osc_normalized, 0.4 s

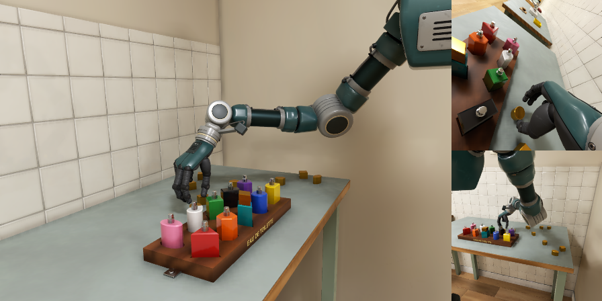R 557 86 50, 0 0 -100, 26 97 0, 41, tips 15 19 124, 24 75 125, 7 75 125, -10 40 66, -21 39 60. Base. Camera 84 750 316, 49 -85 -18, -87 -49 -3

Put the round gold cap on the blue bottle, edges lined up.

[0.001, -0.003, -0.041, 0.000, 0.000, 0.000, 0.14, 0.000, 0.000, 0.000, 0.000, 0.000, 0.000, 0.000, 0.000, 0.000, 0.000, 0.000, 0.000, 0.000, 0.000, 0.000, 0.000, 0.000, 0.000]
